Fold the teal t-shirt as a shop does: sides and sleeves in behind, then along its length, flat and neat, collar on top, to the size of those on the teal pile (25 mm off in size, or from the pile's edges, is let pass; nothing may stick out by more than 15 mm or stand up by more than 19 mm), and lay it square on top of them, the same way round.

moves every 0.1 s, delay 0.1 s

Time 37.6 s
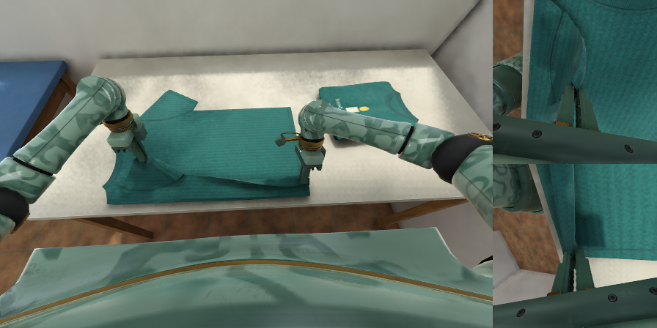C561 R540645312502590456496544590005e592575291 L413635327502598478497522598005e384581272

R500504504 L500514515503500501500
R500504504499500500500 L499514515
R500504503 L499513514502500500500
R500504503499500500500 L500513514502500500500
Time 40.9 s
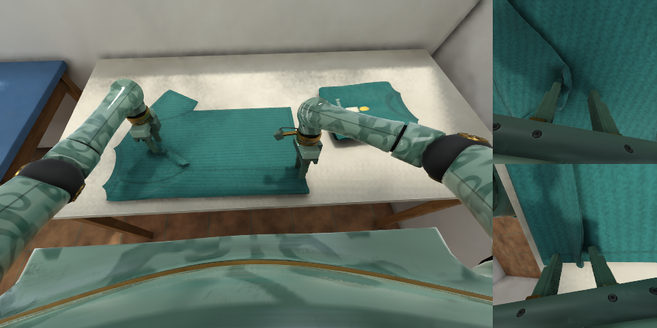C561 R539649322501594467496533594040e589576292 L412651349501599486496514599041e403583286

R502506505513500501500 L501503500504500501500
R502505506513500501500 L501504501505500500500
R501503505509500500500 L501503502504500500500
R500501506505500500500 L501500505504500500500
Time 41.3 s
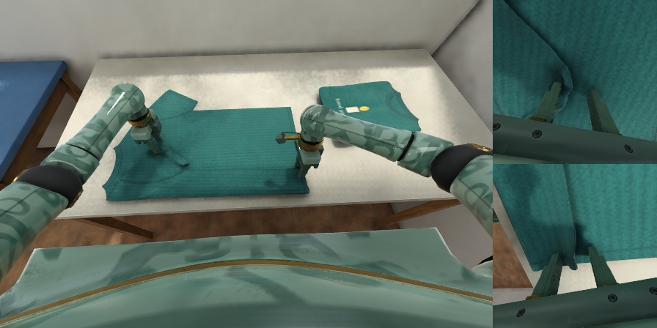C561 R540651324500599484496516599040e593578287 L412653349501600492496508600041e402585283

R500500508503500500500 L500500507504500500500
R500500509503500500500 L500500509504500500500
R499500510503500500500 L501500512504500500500
R499500512503500500500 L500500514504500500500
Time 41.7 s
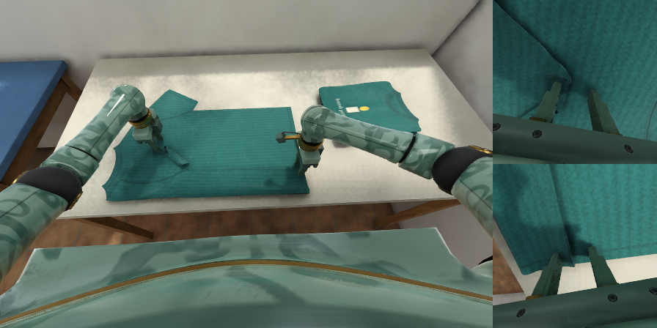C561 R540651328501600490496510599040e593579287 L413653352501600498496502600041e402585283

R500500513503500500500 L500499514504500500500
R500500513503500500500 L500499514504500501500
R499499513504500501500 L501499514504500501500
R499499512504500501500 L500500513504500500500
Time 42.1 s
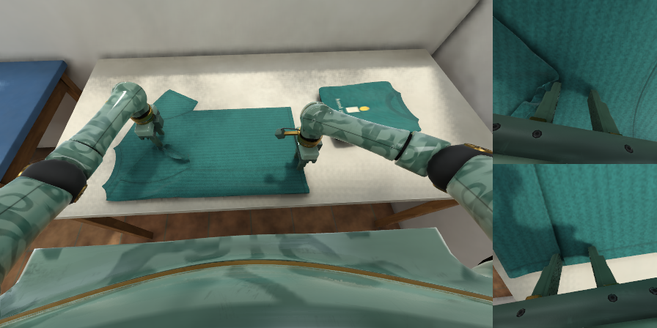C561 R540652333501600494496506600040e591579288 L413653359500600504496496600041e405583286

R499500511503500500500 L500500512504500500500
R499499511503500500500 L501498511504500500500
R499495510 L501495508505500500500
R499491509 L500490506505500501500
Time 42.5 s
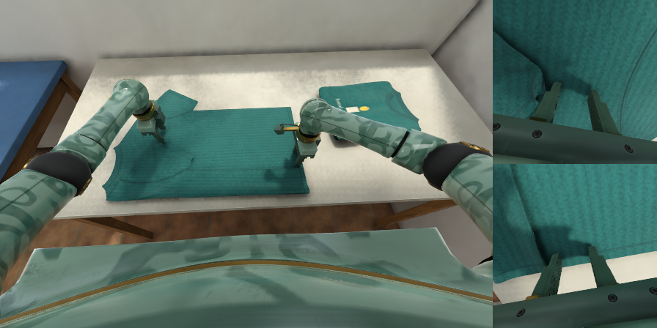C561 R540651339500600500496500600040e590579290 L413653364500599510496490599041e406582288

R499487508 L500486506505500500500
R500484508 L501483506505500500500
R500485507 L501484505504500500500
R500489505 L500488503504500500500
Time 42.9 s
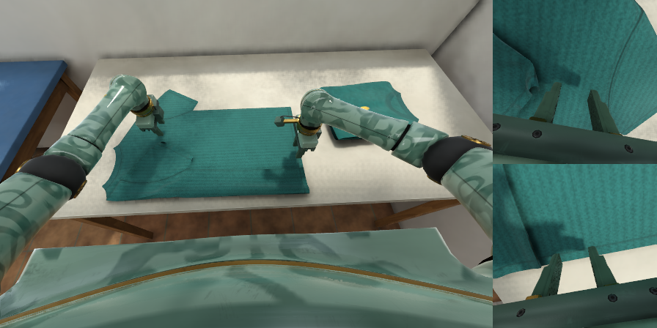C561 R539646342500600500496500600040e589577292 L413648367500599517496483598041e404582287

R500494502 L500494501
L500498500
hold
hold
hold
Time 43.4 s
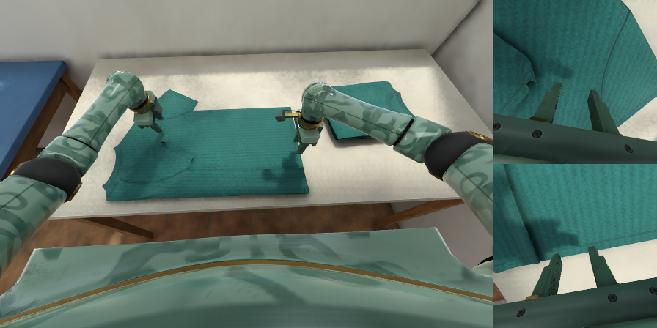C561 R539643344500600500496500600040e589575293 L413645368500598521496479598041e402582286

R499499499
Re501502501 L500499500e499505499
R500499500e503505502 L500498500e496509499
Re505507503 Le494512499
R500498500e506507504 Le493513500
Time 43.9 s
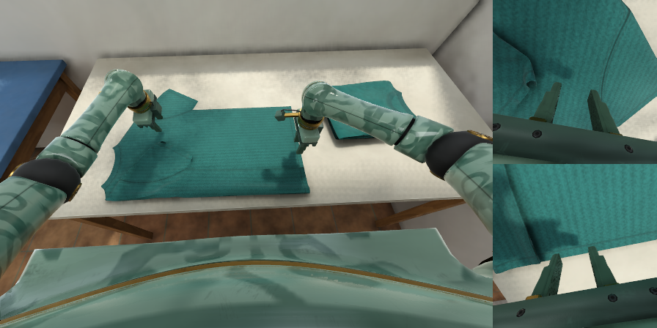C561 R539641343500600500496500600040e591575293 L413642367500598521496479598041e401583285

R500498500e506509505 L500499499e493515500
Re506510505 Le493516501
Re506511506 Le492517502
Re507511506 Le492518503
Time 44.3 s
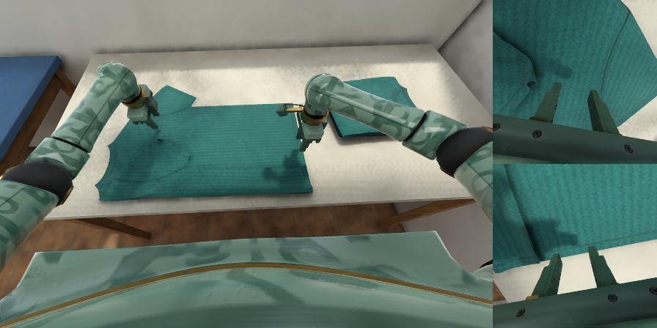C561 R539634341500600500496500600040e593572293 L413636365500598521497479598041e399582284

Re506511507 Le493518503
Re506511507 Le493517503
Re506510507 Le493517504
Re505510507 L500500499e494516504
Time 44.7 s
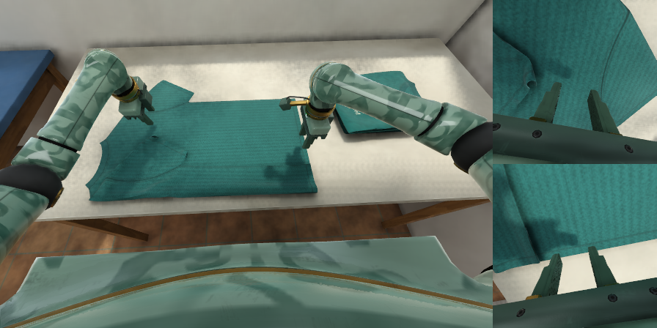C561 R540624338500600500496500600040e597567293 L414625362500598521497479598041e395581282

R500500500e504509506 Le494513504
Re503507506 L500500500e495511504
Re503506505 Le497509503
R500501499
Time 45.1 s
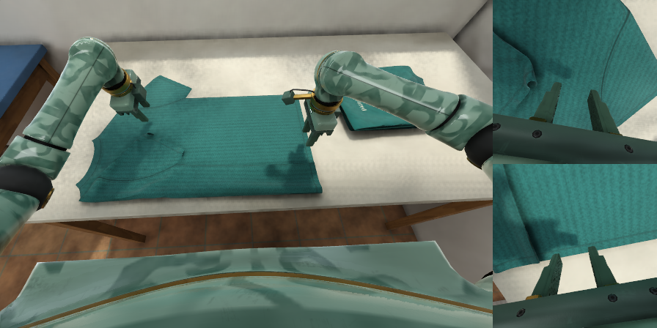C561 R540617335500600500496500600040e598564292 L414619359500598521497479598041e393579281

Re501503502 L500500499e498504501
hold
hold
hold
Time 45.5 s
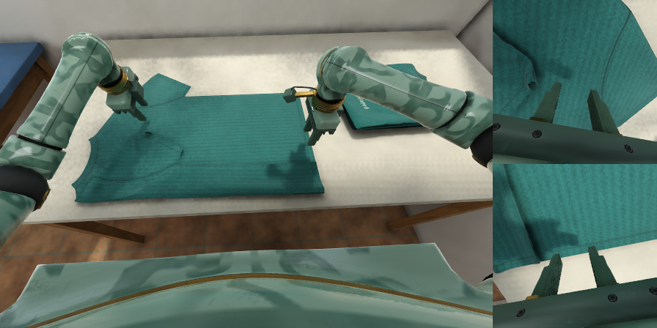C561 R540615334500600500496500600040e599562292 L414616358500598521497479598041e392579280

hold
hold
R499500500 L499500499500499500500 B500500499
R497500500500499500500 L497500497 B501501496
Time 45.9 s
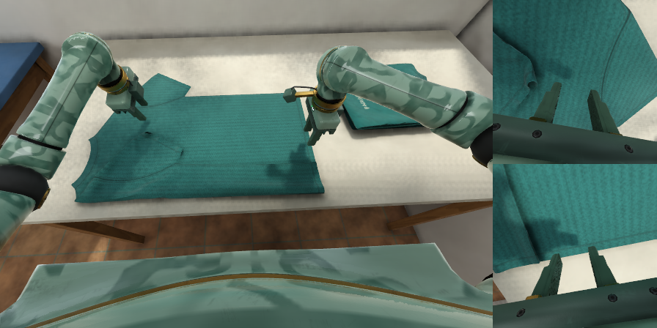C561 R540615334500600500496500600040e599563292 L414616358500598521496479598041e392579280

R496500500 L495500494500499500500 B502501494
R494500500500498500500 L493500492500498500500 B502501492
R493500500500498500500 L491500491500498500500 B502502489
R492499500500498500500 L490500488500497500500 B503503486
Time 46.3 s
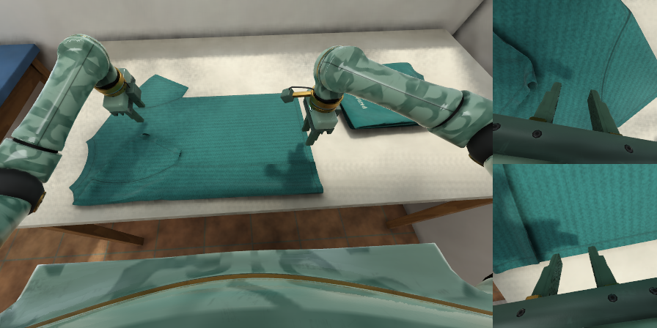C561 R538615334500600500494500600040e597563293 L412616356499598521494479598041e390579278

R490499501500497500500 L488500487500497500500 B504503485
R488500501500496500500 L486500486500497500500 B504503484
R487500501500496500500 L486500484500496500500 B505503482
R487499500501496500500 L486500482500496500500 B505503480
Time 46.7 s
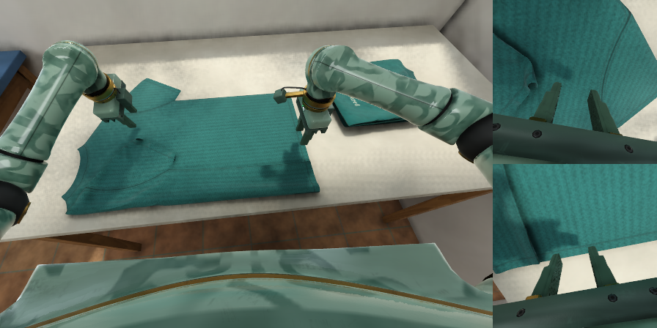C561 R534615335500600499489501599040e594563295 L406616351498598521490479597041e385579273

R487500500500496500500 L485500481500496500500 B505503479
R486500499500496500500 L484500480500495500500 B505504478
R485499499500495500500 L484500479499495500500 B505504477
R485499499500495500500 L484500479499496499500 B506504477
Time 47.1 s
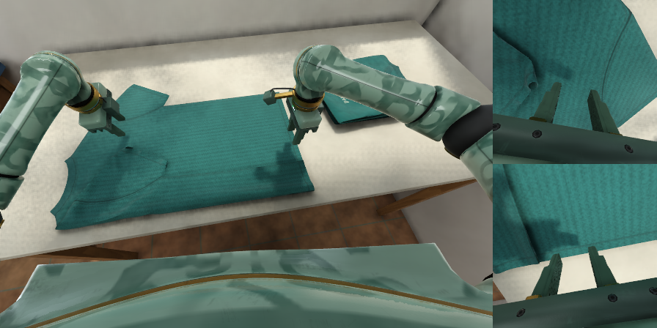C561 R527615335500600500483500599040e589564298 L399616343496598521484478596041e378578265

R485500499500496500500 L485500478500496499500 B506504477
R485500499500496500500 L485500478500495500500 B506504477
R485499498500495500500 L486500478500495500500e488495479 B505504478
R486499498501495501500 L487499479500496500500 B505504478
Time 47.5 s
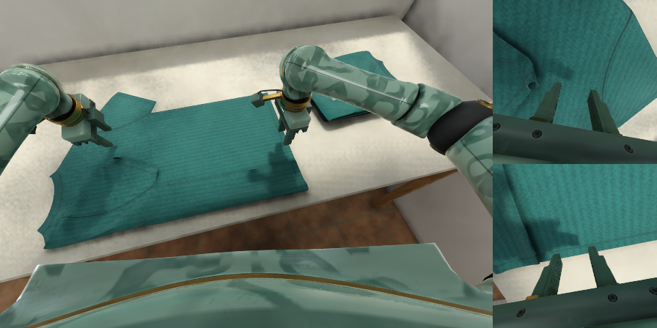C561 R521615335500600499476501597040e584564300 L393617333496598521477479595041e371575255

R487500498501496501500 L488500480499496500500 B505504479
R488500498500496500500 L488500481499496500500 B505504480
R489500498500497500500 L489500482500496500500 B504503482
R489499498500497500500 L491499483500497500500 B504503484
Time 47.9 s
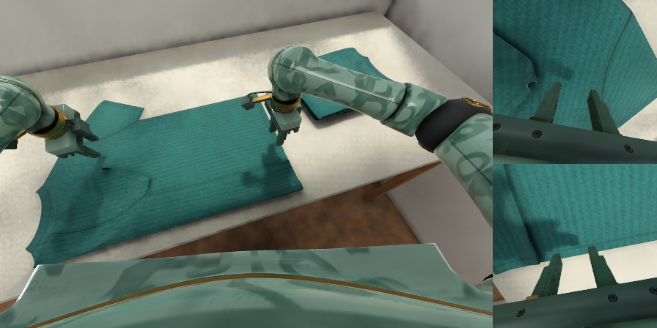C561 R515615334500600500470500595040e580565302 L387616324494598520471479593041e366571246

R491499498500497500500 L493499485500498500500 B504502486
R492500498500497500500 L493500488500498500500 B503502487
R494500498 L495500490500498500500 B502502490
R496499498500499500500 L496499491500498500500 B502502492
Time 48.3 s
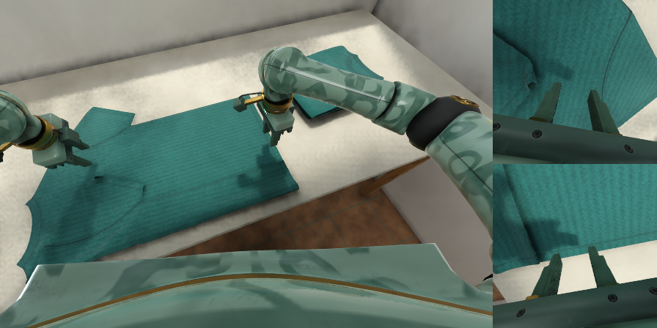C561 R511615333500600500465500594040e576565303 L383616318493598520467479592041e362566239

R497499499500499500500 L497500494 B502501494
R498500500 L499500497
hold
hold
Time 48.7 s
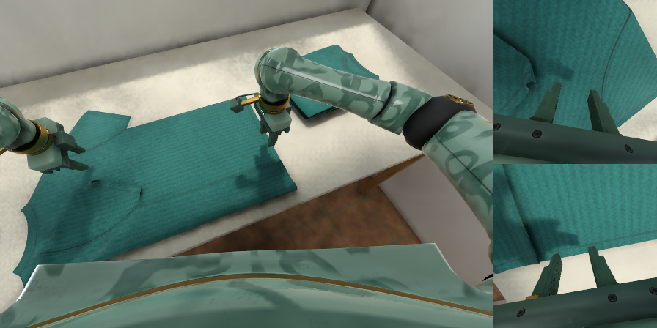C561 R509615333500600500464500593040e575565303 L382616316493598520465479591041e361564237

hold
hold
hold
B503501502
B509503506
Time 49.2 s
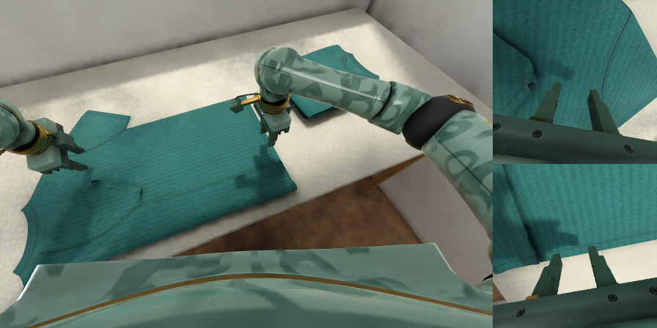C561 R509615333500600500464500593040e575565303 L382616316493598520465479591041e361564237

B515504510
B518505513
B520506514
B520507514
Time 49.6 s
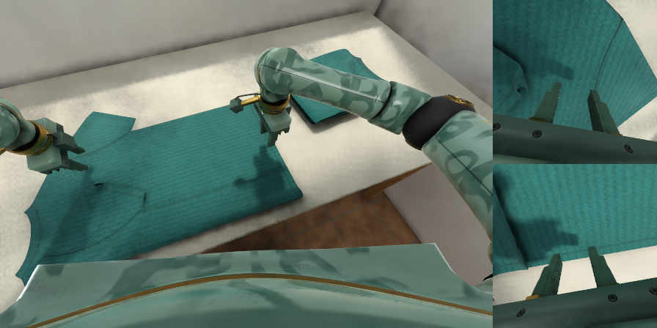C561 R509615333500600500464500593040e575565303 L382616315493598520465479591041e361564237

B518506512
B513504508
B507502504
hold
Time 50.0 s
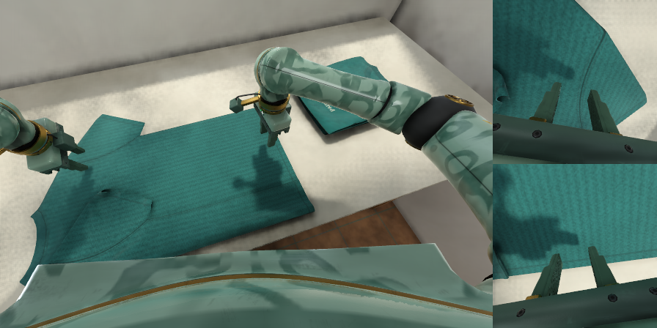C561 R509615333500600500464500593040e575565303 L382616315493598520465479591041e361563237

hold
hold
hold
R500500502 L500500503499500500500
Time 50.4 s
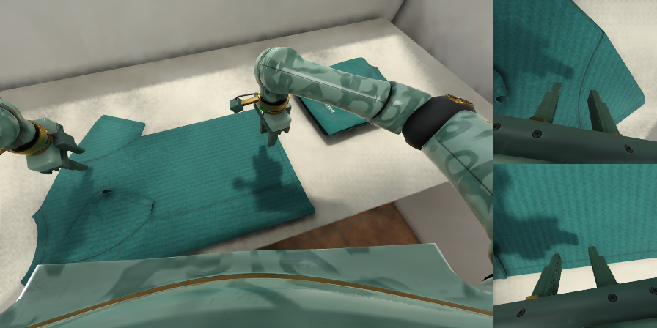C561 R509615333500600500464500593040e575565304 L382616316493598520465479591041e361564237

R499500505500501500503 L499500507497501499500
R499501511 L498500514497501498500
R498501515500501500500 L497501520497501499503
R498501519500501500500 L497502525497501499500
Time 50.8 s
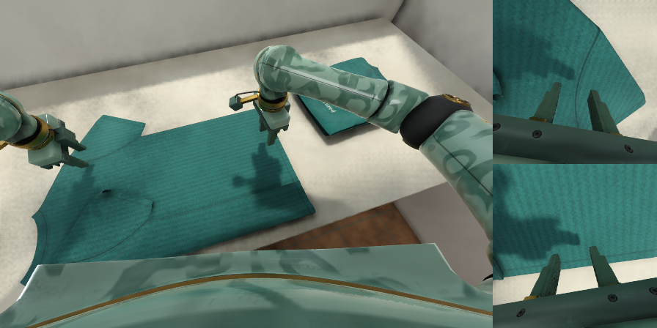C561 R509615336500600500465500594043e574565304 L381616319494598517466482592041e362566241

R497501522501501500500 L496501530497501499500
R497502524501501500500 L495501533497501499500
R497502525500501500503 L495502535497501500500
R497502526500502500500 L495502535497501500500
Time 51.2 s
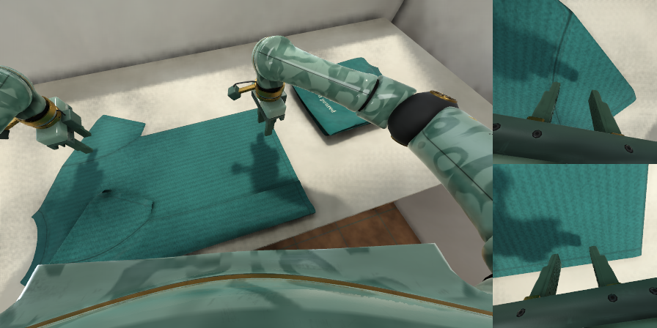C561 R508616345500600500467500594043e568564306 L380617332497599511467488594044e369571255

R497502526 L495501535497501499503
R497502524501501500500 L495501533498501499500
R497501523 L495501531498501500500
R498501520501501501500 L495501527498501500500
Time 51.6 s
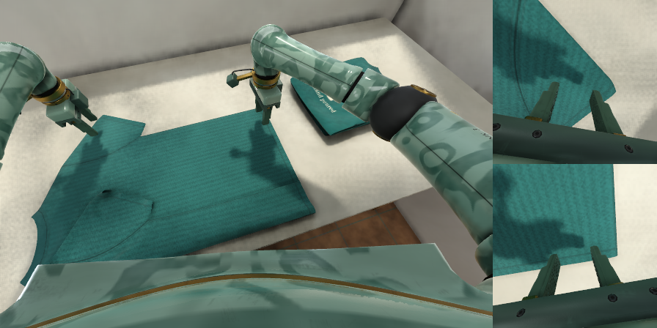C561 R506617357500600499468501595046e559563307 L378618347498600506469494595047e378572272

R498501517501501501503 L496501523498501499500
R499501511501501500500 L498501516497501499500
R499500507 L498500509497501500500
R500499504501501500500
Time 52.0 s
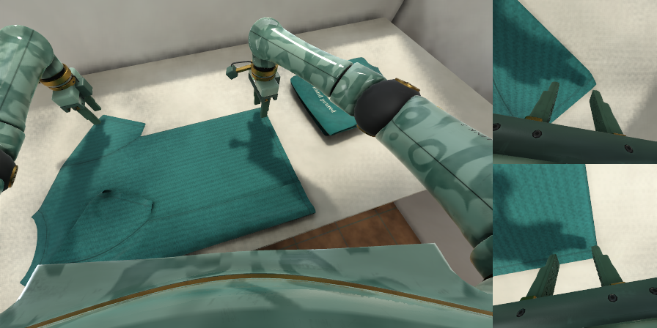C561 R506618364500600499470501595049e552561308 L376619357500600501470499596047e388566285

hold
R500499499 L500500499
hold
hold
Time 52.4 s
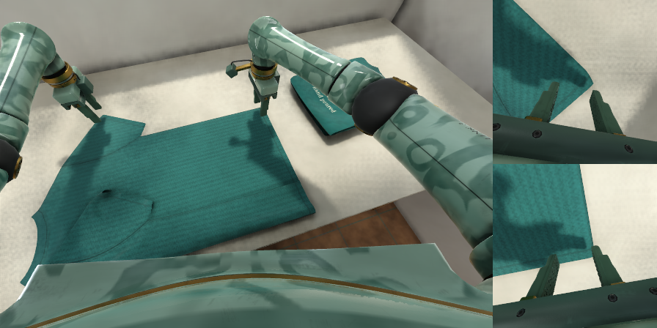C561 R506618365500600500470500596049e551560309 L376619358500600500471500596047e389565287

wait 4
R500499499 L500499499
hold
hold
hold
R500502500500500500497 L499501500
R501505501 L498504499500500500496
